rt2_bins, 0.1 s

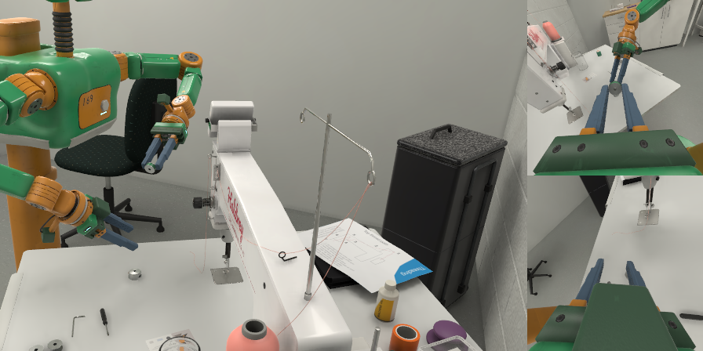R 342 -205 851, 39 65 -65, 62 -71 -34, 42. L 317 -53 965, 9 -93 -37, -99 -5 -12, 24. Camera 889 -1088 1451, -25 88 -39, 95 30 7

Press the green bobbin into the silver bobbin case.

0 130 123 123 113 118 132 120 127 129 134 141 127 126 255
